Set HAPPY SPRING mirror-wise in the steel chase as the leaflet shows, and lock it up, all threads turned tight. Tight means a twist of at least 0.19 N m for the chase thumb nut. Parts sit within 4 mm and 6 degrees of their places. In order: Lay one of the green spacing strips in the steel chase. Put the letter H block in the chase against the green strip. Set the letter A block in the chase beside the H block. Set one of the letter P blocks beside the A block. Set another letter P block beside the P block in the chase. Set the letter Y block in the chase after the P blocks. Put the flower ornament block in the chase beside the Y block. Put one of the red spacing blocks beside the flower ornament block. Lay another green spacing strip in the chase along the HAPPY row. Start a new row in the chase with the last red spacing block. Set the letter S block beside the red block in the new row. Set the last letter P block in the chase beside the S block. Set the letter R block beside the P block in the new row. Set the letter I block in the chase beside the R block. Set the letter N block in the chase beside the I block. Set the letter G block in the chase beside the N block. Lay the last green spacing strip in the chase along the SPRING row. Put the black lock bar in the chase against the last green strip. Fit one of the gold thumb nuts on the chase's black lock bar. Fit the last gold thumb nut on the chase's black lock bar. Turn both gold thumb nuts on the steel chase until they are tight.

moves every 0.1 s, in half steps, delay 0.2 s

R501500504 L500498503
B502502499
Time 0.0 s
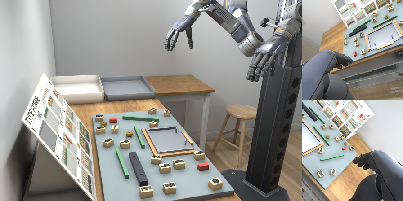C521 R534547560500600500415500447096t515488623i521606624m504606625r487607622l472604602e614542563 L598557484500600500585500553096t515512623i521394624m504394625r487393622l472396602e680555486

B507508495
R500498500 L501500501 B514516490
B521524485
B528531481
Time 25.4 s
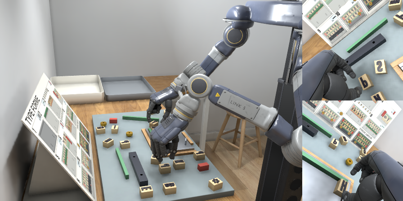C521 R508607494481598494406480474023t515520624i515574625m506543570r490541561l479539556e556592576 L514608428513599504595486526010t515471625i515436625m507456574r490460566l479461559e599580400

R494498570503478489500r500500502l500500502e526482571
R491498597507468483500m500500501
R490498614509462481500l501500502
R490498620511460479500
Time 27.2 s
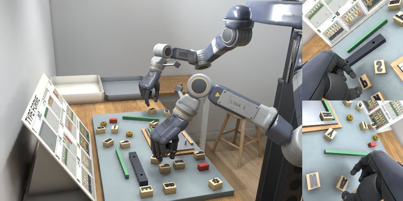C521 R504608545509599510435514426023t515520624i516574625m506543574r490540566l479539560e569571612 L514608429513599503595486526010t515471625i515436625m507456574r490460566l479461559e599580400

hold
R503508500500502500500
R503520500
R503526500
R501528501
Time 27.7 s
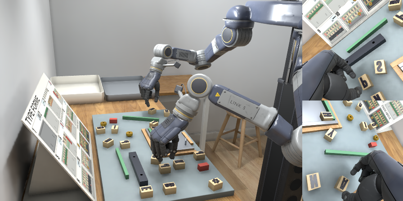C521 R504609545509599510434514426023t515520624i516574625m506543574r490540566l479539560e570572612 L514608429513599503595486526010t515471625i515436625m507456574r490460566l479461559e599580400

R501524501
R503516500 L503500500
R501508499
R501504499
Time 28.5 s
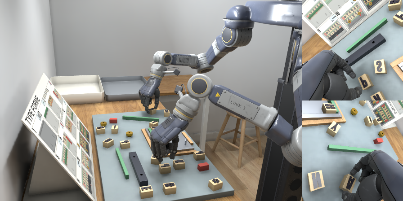C521 R504616545509599510434514426023t515520624i516574625m506543574r490540566l479539560e572575610 L514608429513599503595486526010t515471625i515436625m507456574r490460566l479461559e599580400

Rt500504500i500497500
Rt500505500i500496500
Rt500505500
Rt500504500i500496500
Rt500501500i500496500
Rt500503499i500497499
Rt500508498i500493498m500500498r500501498l500500498
Rt501513497i501489497m500500497r500500497
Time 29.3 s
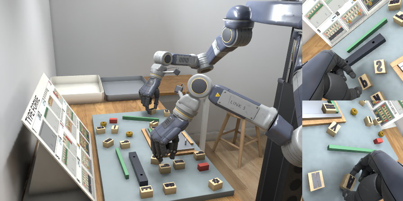C521 R504616545509599510434514426017t515525625i516570625m506543574r490540566l479539560e572575610 L514608429513599503595486526010t515471625i515436625m507456574r490460566l479461559e599580400

R503498500m500500497l501500497
R503488500t501512497i502488497m500500497r500500497l501501497
R501476499m500500497r500500497
R503460494500494500500m500500497r500500497l500500498
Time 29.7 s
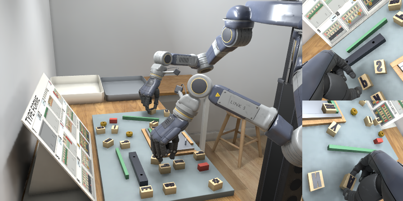C521 R504616545509599510434514426015t515526624i515569625m506543572r490540564l479539557e572575610 L514608429513599503595486526010t515471625i515436625m507456574r490460566l479461559e599580400

R503452489501486499500m500500497r500500497l500500498
R506462473503466500500e455466503
R506478456501446499500m500500497r500501497l500501498
R509490444501432499500
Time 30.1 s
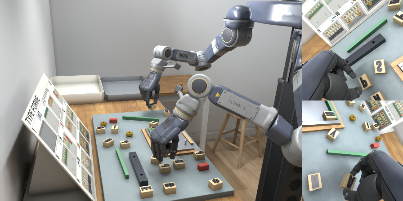C521 R504610544509599510436514424014t515527624i516569625m506543568r490540561l479540555e568572611 L514608429513599503595486526010t515471625i515436625m507456574r490460566l479461559e599580400

R509496435503422500500m500500497r500501498l500501498
R510498434504416499500
R510498434504416499500e419472446
R513500434503418500500m500501499r500501499l500501499e424472439
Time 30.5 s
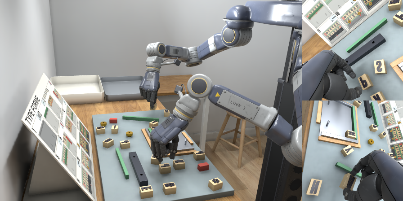C521 R505606534504599515474516405014t515527624i516569625m506543565r490541558l478540552e554566607 L514608429513599503595486526010t515471625i515436625m507456574r490460566l479461559e599580400

R512500435501418501500e428474433
R510498437501416501500e433476423
R512498435501416501500m500501500r499501499e439476415
R512500435503418503500e445474409
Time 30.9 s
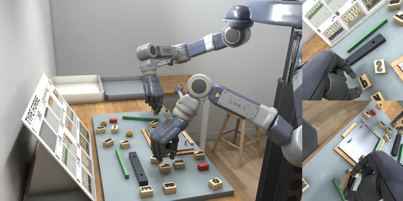C521 R507606518492598517543519412015t515527624i516569625m506544563r490542556l478542551e538560594 L514608429513599503595486526010t515471625i515436625m507456574r490460566l479461559e599580400

R510500437503418503500e452472406
R512498438501416504500e461474403
R510498440500418503500e471476402
R509502444500422503500e481478407
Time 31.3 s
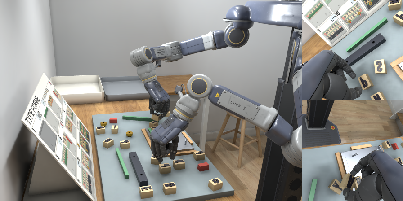C521 R509606503482598510587521455015t515527624i516569625m506545563r490543556l478542551e526555575 L514608429513599503595486526010t515471625i515436625m507456574r490460566l479461559e599580400

R508506449500430503500e489480419
R508506464500450503500
R504506478500470503500
R500504492499484501500
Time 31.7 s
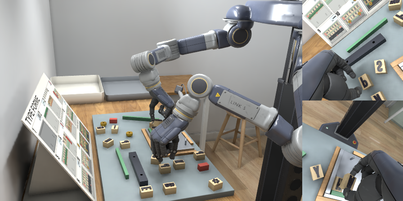C521 R510606491477597499597523505015t515527624i516569625m506545563r490543556l478542551e521550555 L514608428513599503595486526010t515471625i515436625m507456574r490460566l479461559e599580400

hold
R503500503
hold
hold
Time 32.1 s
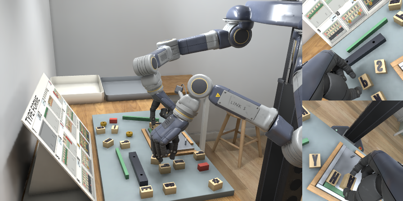C521 R510607487477597494594524525015t515527624i516569625m506545563r490543556l478542551e521549551 L514608428513599504595486526010t515471625i515436625m507456574r490460566l479461559e599580400

hold
hold
R501498504
hold
hold
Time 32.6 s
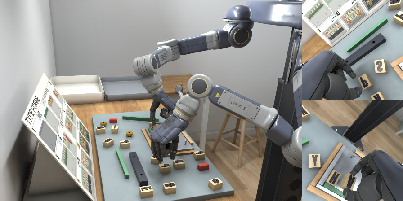C521 R510607487477597494594524525015t515527624i516569625m506545563r490543556l478542551e521549551 L514608428513599504595486526010t515471625i515436625m507456574r490460566l479461559e599580400

hold
R500506503501500499500 L501508501t500508499i500492500
R499514501503500494500 L501520501t500509499i500491500
R499520501 L501528501i500492500
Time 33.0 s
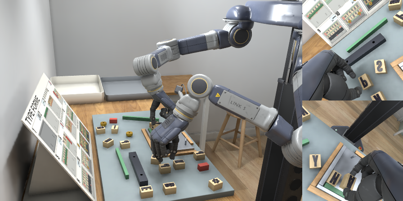C521 R510607487477597494594524525015t515527624i516569625m506545563r490543556l478542551e521549551 L514608428513599504595486526010t515471625i515436625m507456574r490460566l479461559e599580400

R499520501 L501528501500500500500
R498518504 L501522501
R500516506 L501514501
R500512506 L503508500
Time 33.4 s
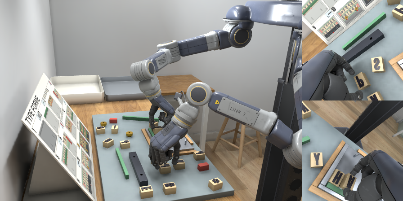C521 R510612487480598496594521525015t515527624i516569625m506545563r490543556l478542551e521551549 L514614428513599504595486526024t515480624i515427625m507456574r490460566l479461559e601583402

R498506504 L503504500
R500502503
hold
R503500503
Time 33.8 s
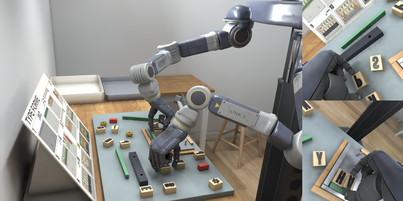C521 R509614488479598496594521525015t515527624i516569625m506545563r490543556l478542551e522552550 L514616428513599504595486526024t515480624i515427625m507456574r490460566l479461559e602584403

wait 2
R501498501t501508498i501491498 Lt500496500i500504500
R501496501t500503500i500497500
R501494501t500499500i500501500 Lt500496500i500505500
R501492501t500498500i500502500 Lt500497500i500505500
R501488501t500497500i500503500 Lt500497500i500505500
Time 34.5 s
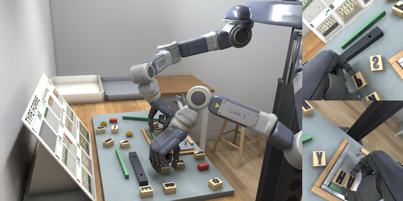C521 R509614488479598496594521525016t515526624i516569625m506545563r490543556l478542551e522552550 L514616428513599504595486526020t515477624i515429625m507456574r490460566l479461559e602584403

R501482501 Lt500498500i500503499
R503474503t500497500i500501500m500500501r500500501l500500501 L501500501t501493499i501507498m500500498r500499498l500499498
R503472503t500497500m500499505r500500503l500498504 L501498501t501488497i502511497m500500497r500500497l501500497
R501478501m500498507r501497505l500499503e496484498 L501488501m500500497r500500497l501500497
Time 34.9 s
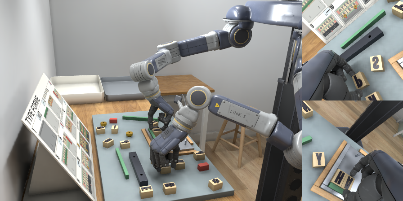C521 R509612488479598496594521525020t515523624i516572625m506545563r490543556l478542551e522551550 L514616428513599504595486526018t515476624i515432626m507456574r490460566l479461559e602584403

R501486501t500498500i500501500m500499508r500498506l501499504 L501476501t501487497i501512497m500500497r500500497l501499497
R500488503499504499500m500500506r500499503 L503462506500506500500m500500497r500500497l501500497
R500488506500510497500r500500502l501498504 L502452511501514499500m500500497r500500497l500500498e480472481
R498492513502526496500m500500502r500500502 L499460523500532497500i502512497m500500497r500500497l500500498
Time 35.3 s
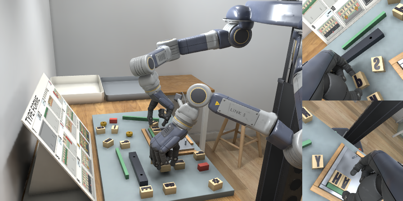C521 R509607488479598496594521525022t515521624i516573625m506543570r490540561l478541554e521549550 L514613428513599504595486526016t515475624i515432625m507456571r490460562l479461556e601583402

R496498520500542494500r500499503l501499503 L498476534499552499500
R493500528499558490500r500500502 L498490545500568497500m500500497r500499497l500499498
R493498534498570489500r500500502e508518560 L499496552500578497500
R492500536496576490500l500500501 L500498554500582497500m500500497
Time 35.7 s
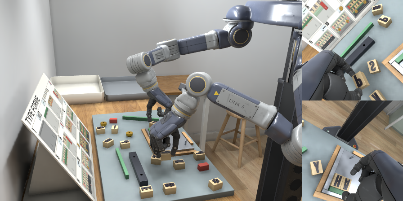C521 R508606490482598500598518507023t515520624i516574625m506543574r490540564l479539558e521550554 L514606432515599500599485503016t515475624i515432625m507456567r490460559l479460553e597578399

R491500538495576491500 L500498554501582499500m500500497r499499499l500499499
R491498538493576490500 L500498554500582500500e457472503
R491498538492576491500 L502498552499582499500
R491500538490576492500e544534576 L500500551499582499500m500499499r500498499
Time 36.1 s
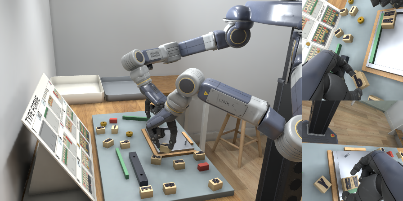C521 R506606498491600505588510453023t515520624i516574625m506543574r490540566l479539560e525556569 L513605444515598491582483446016t515475624i515432625m507456564r490459557l479459552e591573398

R491500538490576492500e553532576 L502500552499584499500
R492500536489576494500e561536571 L502498552497584500500
R494498538489574497500e570540566 L502498550497582500500
R494498538489574499500e578540559 L502498550499582501500
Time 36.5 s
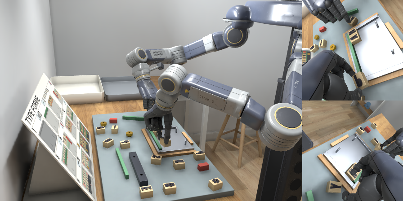C521 R504606506500600501548501412023t515520624i516574625m506543574r490540566l479539560e535563587 L513606455507598482534481408016t515475624i515432625m507455562r490457556l478459551e580567401

R495498537487574501500e581538551 L502498550499582501500
R497498532489570502500 L503500548499582501500
R497500530491562502500 L503500548499582501500
R499500520493544501500 L502500547499582501500
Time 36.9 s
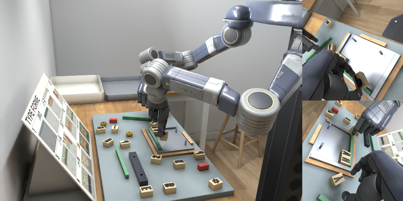C521 R502606514499600492493492401023t515520624i516574625m506543574r490540566l479539560e552572601 L512605466495598480474479406016t515475624i515432625m507455562r490457556l478459551e567561410

R499498511496526501500 L502500547497582503500
L502502544497578503500e463470560
R501500499500502500500 L501504537500568503500e470474554
R501500499 L502506526501550501500
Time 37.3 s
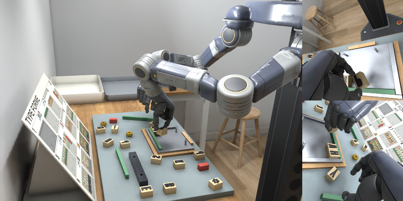C521 R501606518495599487461486409023t515520624i516574625m506543574r490540566l479539560e564578604 L512605475484598485429478433016t515475624i515432625m507455562r490457556l478459551e557556424

L502508517499530501500
L503504506499514501500
L503500500
hold
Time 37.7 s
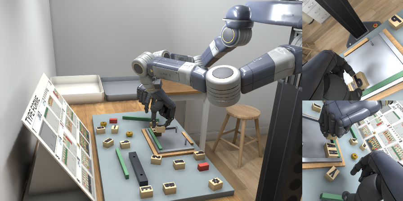C521 R501606519494599487458486410023t515520624i516574625m506543574r490540566l479539560e564578604 L511607483477597493407476471016t515475624i515432625m507455562r490457556l478459551e552552433

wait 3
R503498497
L503500497
hold
L503498497
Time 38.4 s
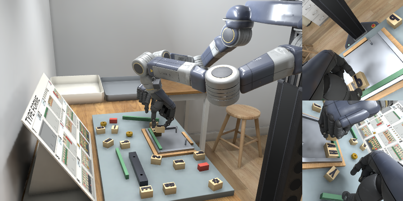C521 R501606518494599487458486410023t515520624i516574625m506543574r490540566l479539560e564578604 L511607484477597493406476475016t515475624i515432625m507455562r490457556l478459551e552552433

hold
L504500499
L503506500500500497500
L503512500
L501518501
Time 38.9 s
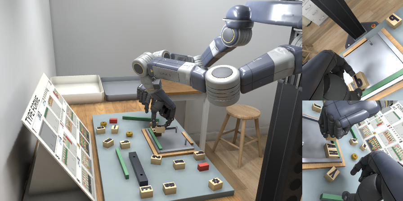C521 R501606518494599487458486410023t515520624i516574625m506543574r490540566l479539560e564578604 L511607484477597493406476475016t515475624i515432625m507455562r490457556l478459551e552553433

L500520500
L500518500
L500516500
L500512500
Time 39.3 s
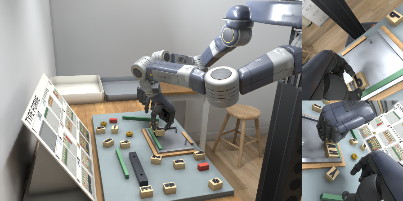C521 R501606518494599487458486410023t515520624i516574625m506543574r490540566l479539560e564578604 L511611484478597493406477475016t515475624i515432625m507455562r490457556l478459551e552554434

L501506501
L501502501
hold
L503500500
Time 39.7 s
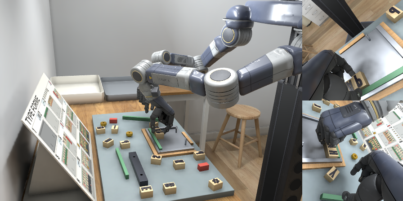C521 R501606518494599487458486410023t515520624i516574625m506543574r490540566l479539560e564578604 L511614484478597493406477475016t515475624i515432625m507455562r490457556l478459551e552555435

hold
hold
Lt500494499i501506499
L501498499t499500500i500500501
